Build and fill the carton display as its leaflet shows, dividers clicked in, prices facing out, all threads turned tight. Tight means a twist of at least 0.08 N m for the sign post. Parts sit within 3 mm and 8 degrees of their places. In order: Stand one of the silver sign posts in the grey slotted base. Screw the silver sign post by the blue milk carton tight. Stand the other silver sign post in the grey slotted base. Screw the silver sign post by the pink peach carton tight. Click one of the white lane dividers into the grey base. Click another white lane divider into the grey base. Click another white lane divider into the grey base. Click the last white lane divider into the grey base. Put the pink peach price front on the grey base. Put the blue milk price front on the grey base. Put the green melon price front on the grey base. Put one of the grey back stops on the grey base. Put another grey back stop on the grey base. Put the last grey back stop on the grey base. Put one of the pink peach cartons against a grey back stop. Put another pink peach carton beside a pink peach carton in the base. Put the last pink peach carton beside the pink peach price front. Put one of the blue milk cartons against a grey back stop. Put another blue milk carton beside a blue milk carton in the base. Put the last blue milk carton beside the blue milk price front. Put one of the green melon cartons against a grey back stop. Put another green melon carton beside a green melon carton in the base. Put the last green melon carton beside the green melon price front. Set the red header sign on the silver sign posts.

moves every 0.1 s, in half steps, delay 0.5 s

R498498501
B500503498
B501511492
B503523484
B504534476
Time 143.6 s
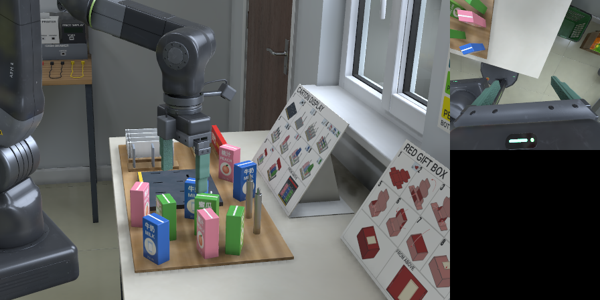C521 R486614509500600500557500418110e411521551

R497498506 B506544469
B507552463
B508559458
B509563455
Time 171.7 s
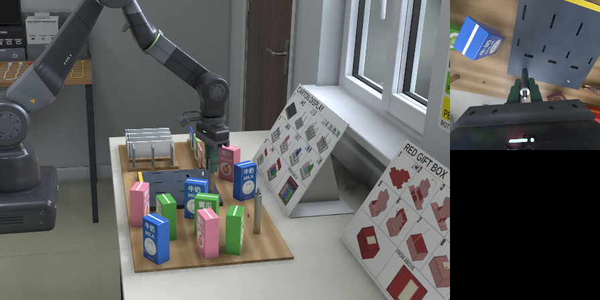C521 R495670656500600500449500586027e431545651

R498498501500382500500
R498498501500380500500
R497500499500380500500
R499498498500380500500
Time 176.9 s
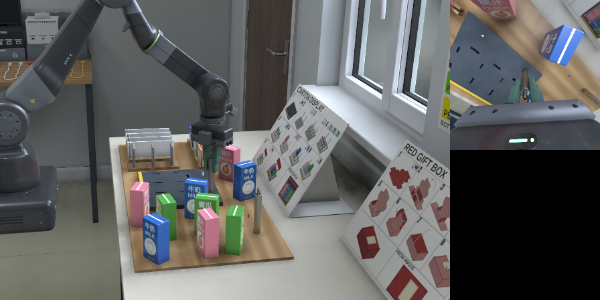C521 R495670656500600500571500429017e431545652

R500498500500620500500
R500498500500620500500
R499498498500620500500
R499498498500620500500
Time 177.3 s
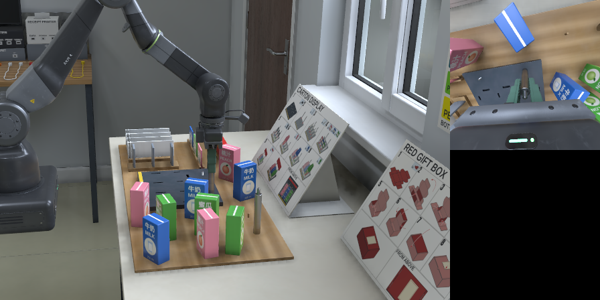C521 R495670656500600500489500401017e431545652

R499498498500620500500
R499498498500622500500
R499498498500622500500
R499498498500620500500
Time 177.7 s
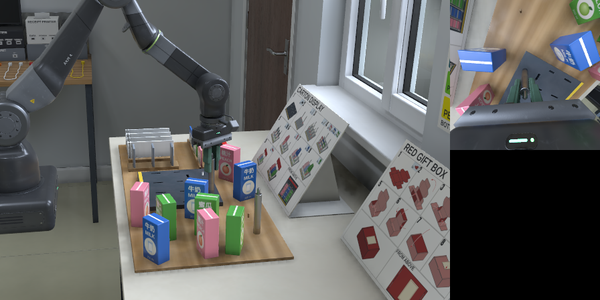C521 R495670656500600500422500437017e431545652

R499498498500620500500
R497498499500602500500
R497498499500556500500
hold
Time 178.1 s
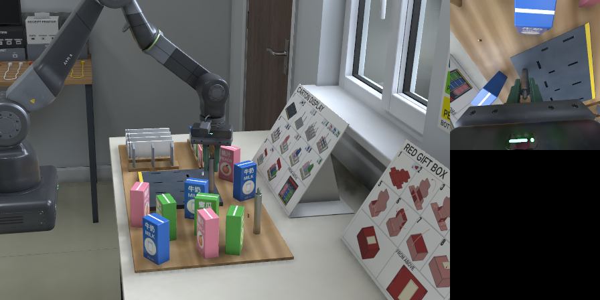C521 R495670656500600500403500522017e431545651

hold
R497498499500500500510
R497498499500500500508
hold
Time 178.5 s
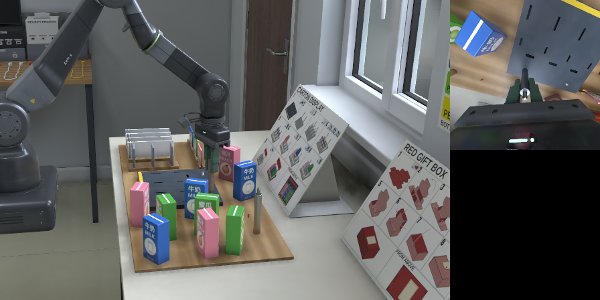C521 R495670656500600500448500585017e431545651

hold
R500498500500496500500
R500500500500460500500
R499500498500414500500
R497498499500386500500
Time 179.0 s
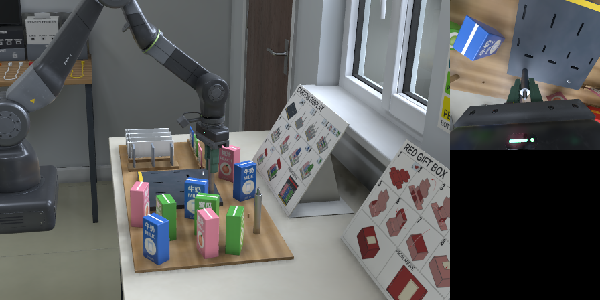C521 R495670656500600500449500586026e431545651

R497498499500380500500
R497498499500380500500
R499500498500380500500
R500500500500380500500
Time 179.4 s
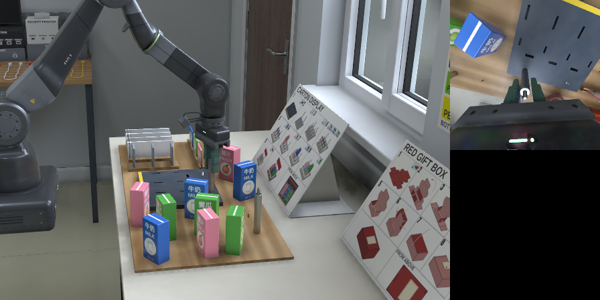C521 R496670656500600500439500579025e431545652

R498498501500380500500
R497498499500380500500
R497498499500380500500
R499498498500378500500
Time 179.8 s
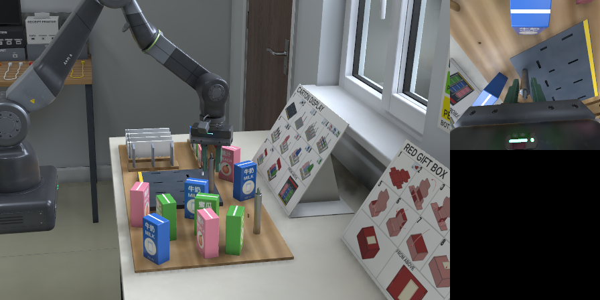C521 R495670656500600500400500505025e431545652

R499498498500378500500
R497498499500380500500
R498500501500380500500
R498500501500380500500
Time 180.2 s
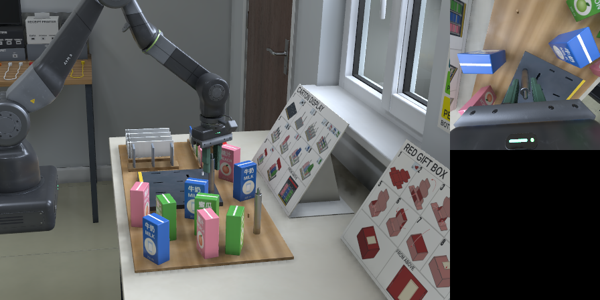C521 R495670656500600500434500425025e431545652

R499498498500380500500
R499498498500380500500
R497498499500380500500
R497500499500380500500
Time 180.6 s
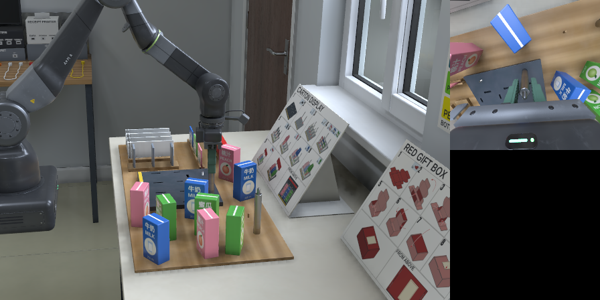C521 R495670656500600500518500402025e431545651

R497498499500380500500
R500498500500380500500
R500498500500380500500
R497500499500380500500
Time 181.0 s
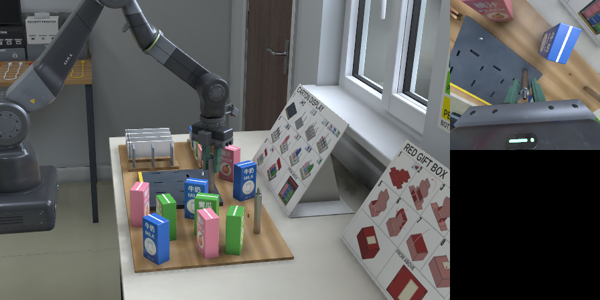C521 R496670656500600500588500452025e431545651

R497498499500378500500
R497498499502378499500
R500498500502384499500
R499500498500420500500
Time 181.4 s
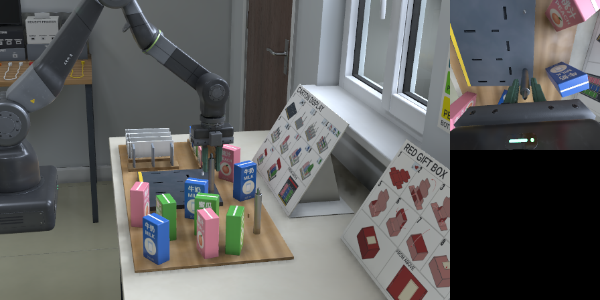C521 R496670656499600500592501539025e431545652

R497500499500466500500
hold
hold
R500498500500502500483
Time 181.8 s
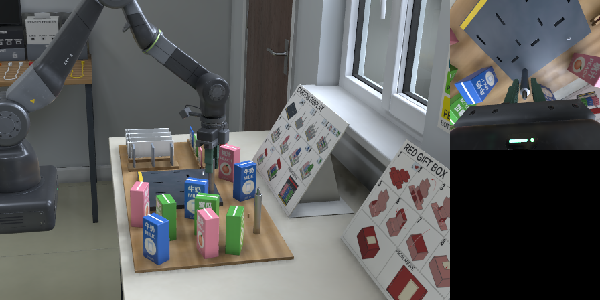C521 R495670656500600500527500596025e431545652

hold
hold
R497498499
hold
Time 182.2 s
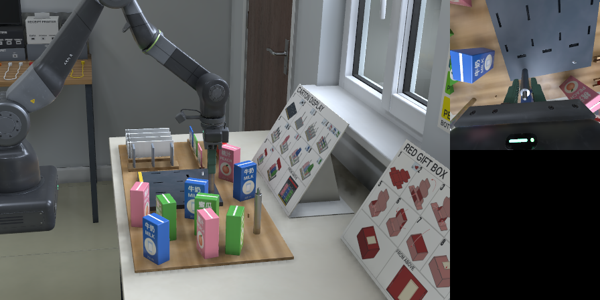C521 R495670656500600500491500600025e431545652

hold
R497498499500502500500
R497498499500540500500
R497498499500588500500
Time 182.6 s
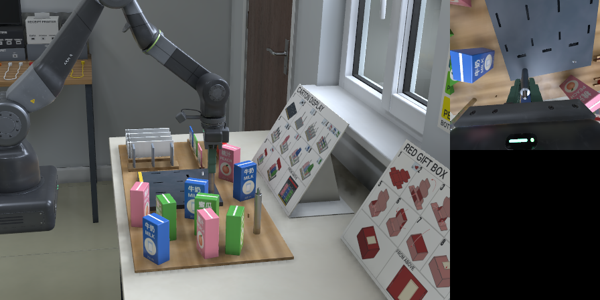C521 R496670656500600500492500600017e431545652

R497498499500614500500
R497498499500620500500
R497498499500620500500
R498498501500620500500
R498498501500620500500
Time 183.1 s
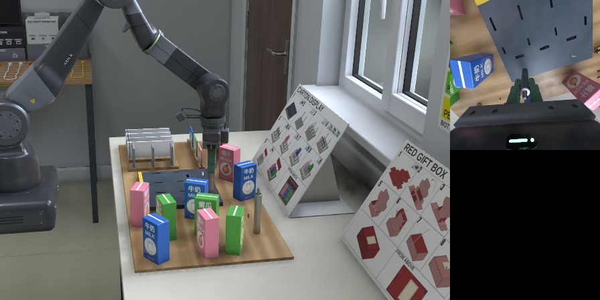C521 R496670656500600500512500599017e431545652

R498498501500620500500
R498498501500620500500
R498498501500620500500
R498498501500620500500
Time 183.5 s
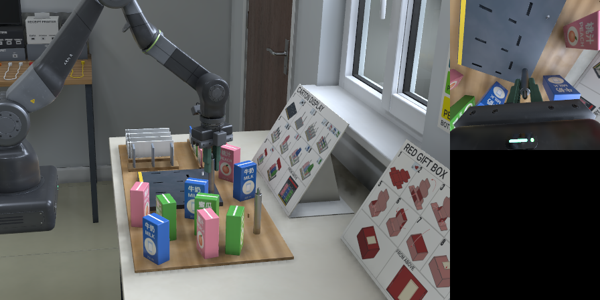C521 R495670656500600500590500543017e431545651

R500498500500622500500
R500498500500622500500
R500498500500620500500
R500498500500620500500
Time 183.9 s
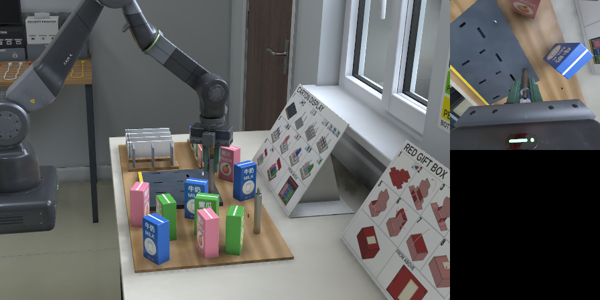C521 R495670656500600500590500457017e431545651

R500498500500620500500
R500498500500620500500
R500498500500620500500
R500498500500620500500
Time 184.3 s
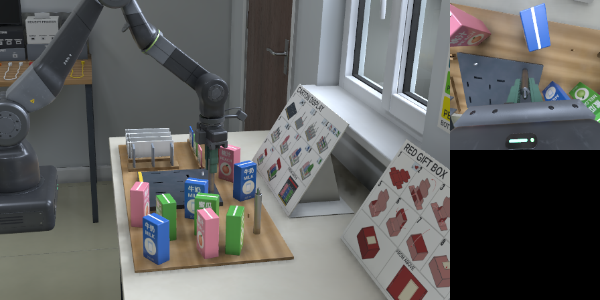C521 R495670656500600500522500403017e431545652

R499498498500620500500
R499500498500620500500
R499500498500622500500
R499500498500622500500
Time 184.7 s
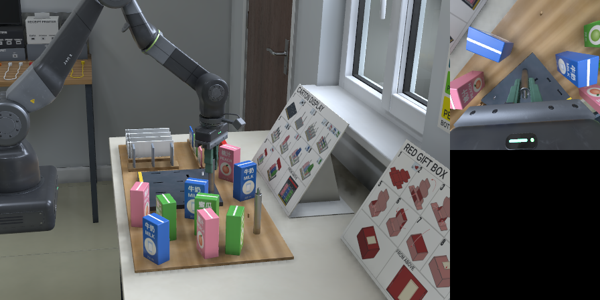C521 R495670656500600500438500422017e431545652

R499500498500622500500
R497500499500622500500
R499500498500620500500
R499498498500582500500
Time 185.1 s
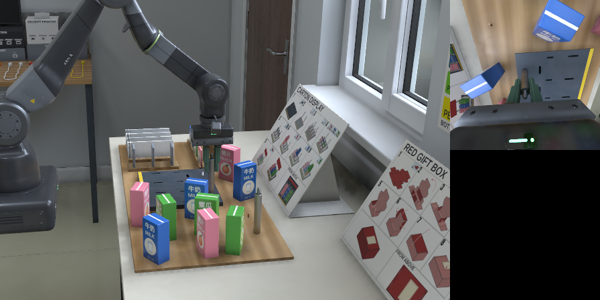C521 R495670656500600500400500499017e431545652

R497498499500536500500
hold
hold
R499498498500502500517
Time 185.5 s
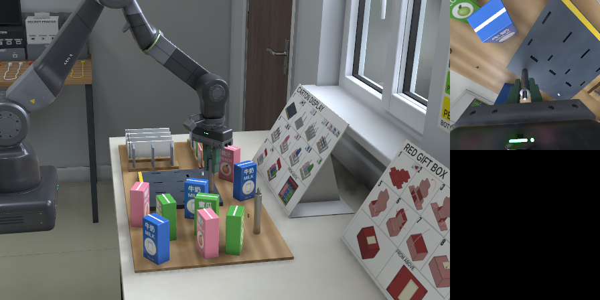C521 R496670656500600500436500577018e431545652

hold
hold
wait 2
R498500501
R498498501
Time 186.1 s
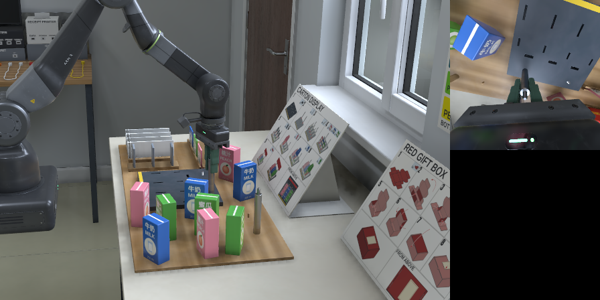C521 R495670656500600500448500585017e431545652

R497474499
R497446499
R497428499500496500500
R499426498500492500500
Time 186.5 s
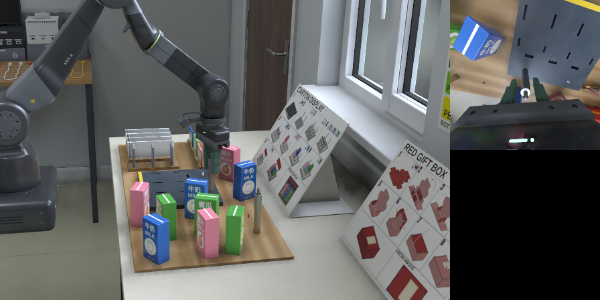C521 R496670656499600500449500586034e431545652

R504444491500478500500
R510466481500460500500
R520482466500438500500
R527484455500418500500
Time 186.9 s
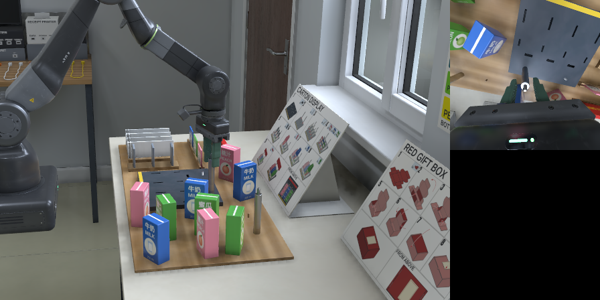C521 R495661656500600500448500585034e426541650

R531488446500406500500
R534492442500400500500
R535494439500398500500
R535496439500398500500
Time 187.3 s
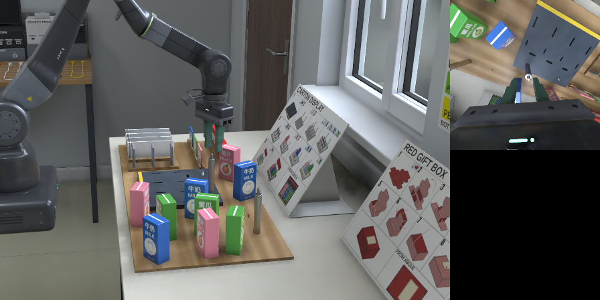C521 R498652652500600500425500567034e424538647

R534498442500400500500
R534498442500400500500
R534498442500398500500
R536500441500398500500
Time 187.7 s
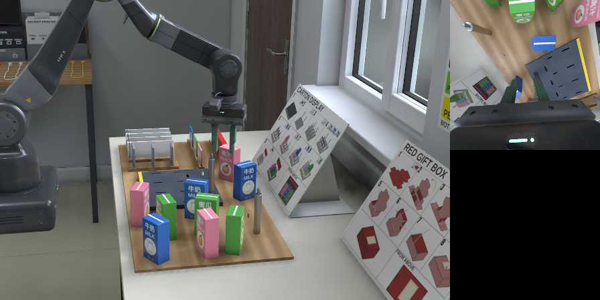C521 R506651640500600500400500500034e428540642

R536502441499398498500
R534506442499400498500
R532508443500402500500
R533512445500406500500
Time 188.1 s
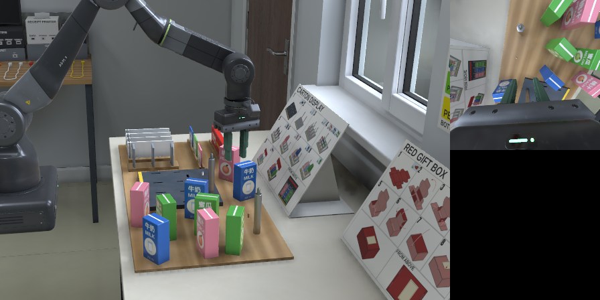C521 R513650628499600500420500439034e433543637

R526520453500436500500
R519528464
R510522481499496498500
R503508494
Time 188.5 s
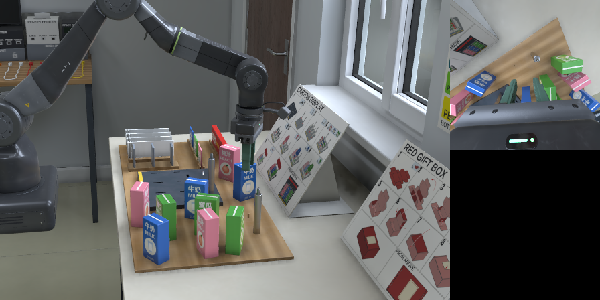C521 R521652614500600500492500400034e441550630

hold
hold
hold
hold
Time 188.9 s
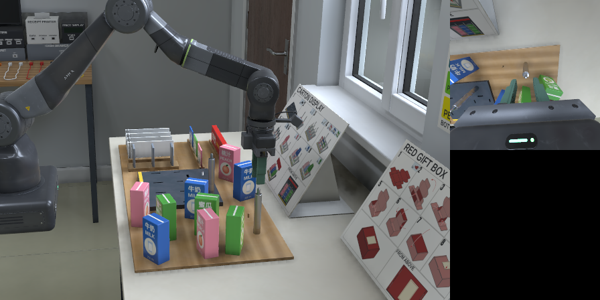C521 R526657606499600500521500402034e446556626

hold
R497498504
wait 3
R498518501500500500494
R498540501
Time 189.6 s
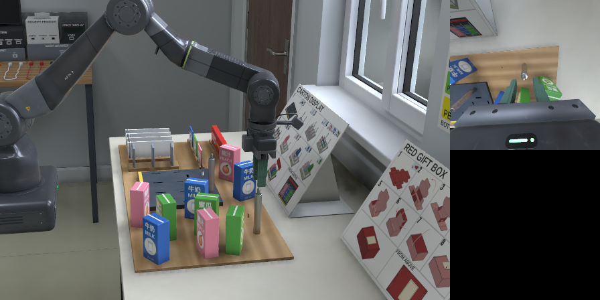C521 R526657606500600500520500402034e446556626

R497554502
R497556502
R497550502
R498542501
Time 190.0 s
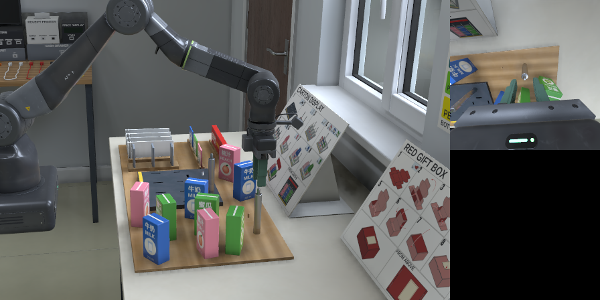C521 R526658606500600500520500402034e446557626

R498522501
hold
hold
hold
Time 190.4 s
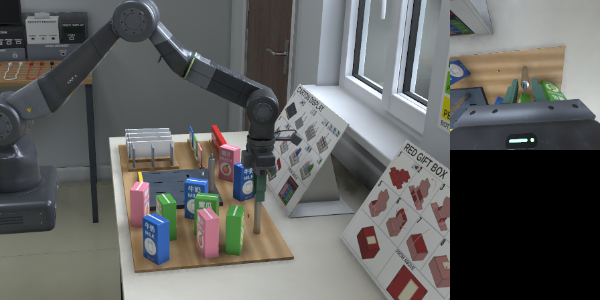C521 R526669607499600500520500402028e449560626

hold
R498498501500500500480
hold
hold
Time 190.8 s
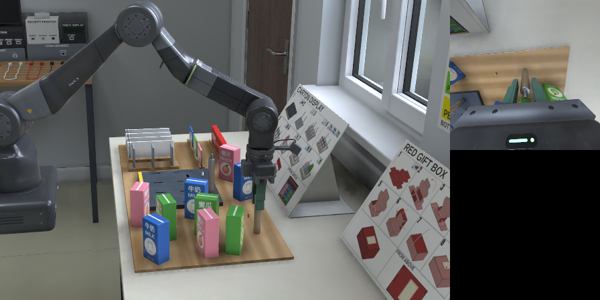C521 R526673607500600500520500402028e451563626

hold
hold
hold
hold
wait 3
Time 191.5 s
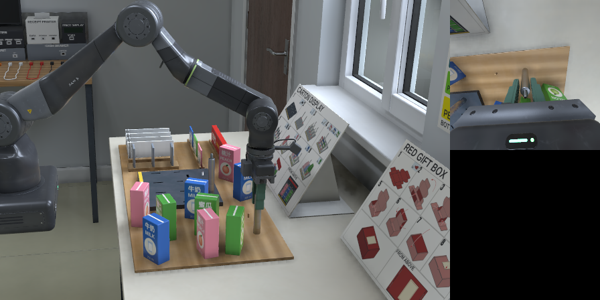C521 R526673607500600500520500402017e451563626

R498482501
R498464501
R495444507
R490436519
R476438548
R463448578
R452464603
R446480613
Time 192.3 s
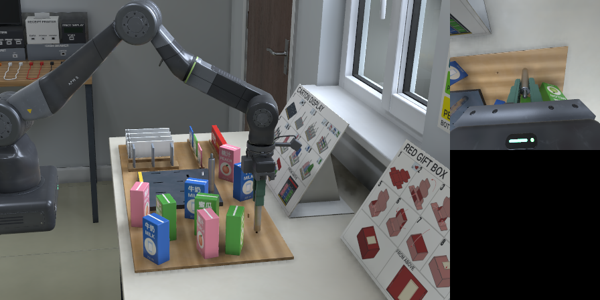C521 R526669607500600500520500402017e449560626

R446492615
R446496617
R445498618
R445498618
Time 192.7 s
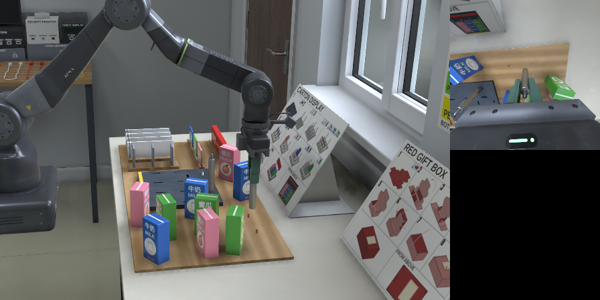C521 R521657619500600500520500402017e440550634

R444498616
R446500615
R446504615
R447510614
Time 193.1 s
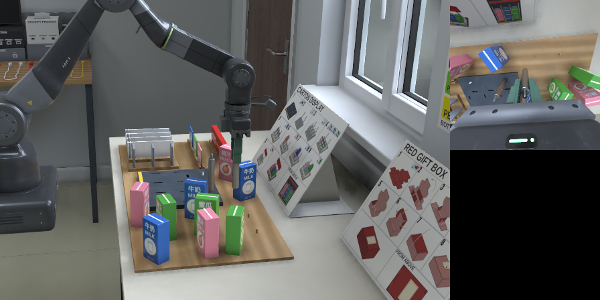C521 R509655644500600500520500402017e432544646

R454520602
R461532582
R475538549
R488538520
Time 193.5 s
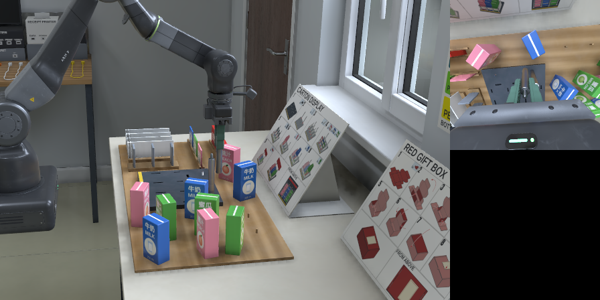C521 R498656669500600499520499402017e424541657

R497524502
hold
hold
R497498499
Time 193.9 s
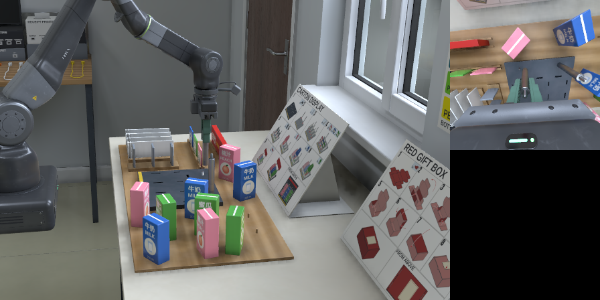C521 R488661690500600499520499402017e422543667

hold
hold
R500498496
hold
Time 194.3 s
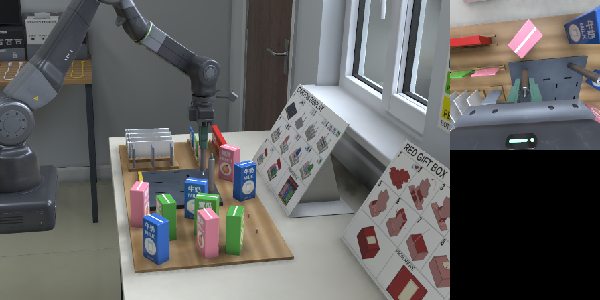C521 R488666691500600500520500402017e423545668

R498500497
hold
hold
hold
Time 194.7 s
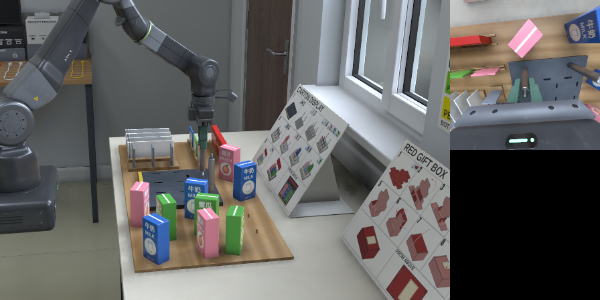C521 R488666691500600500520500402017e423545668

hold
R500498500
R500502500
R500506500
R499508498
R499508498
R499508498
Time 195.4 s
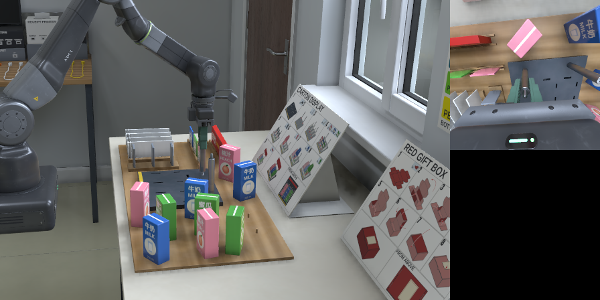C521 R488666691500600500520500402017e423545668

R499506498
hold
R499498498
hold
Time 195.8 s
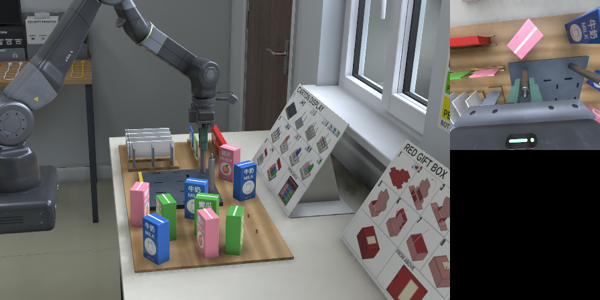C521 R488668691500600500520500402017e424546669

hold
hold
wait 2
R499498498499546498500
R499498498499594498500
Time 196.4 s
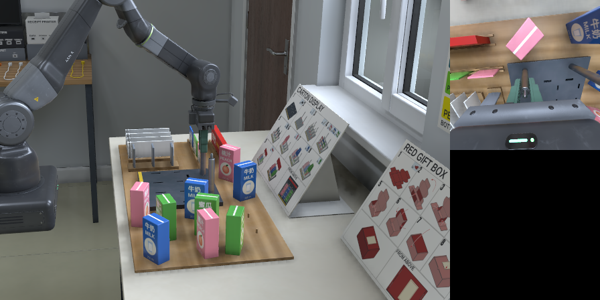C521 R488669691500600500520500402017e425546669

R499498498499612498500
R499498498499614498500
R499498498499614498500
R499498498499614498500
R499498498499614498500
R499498498499614498500
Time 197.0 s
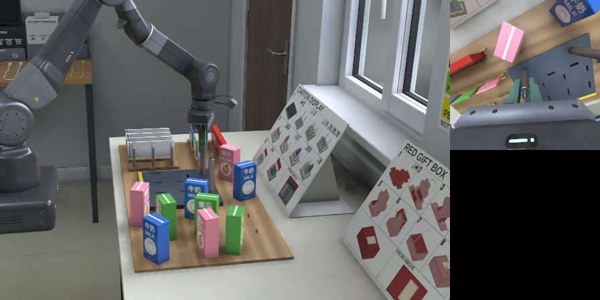C521 R488669691500600500476500403017e424546669

R499498498499614498500
R499498498499614498500
R499498498499614498500
R499498498497606499500
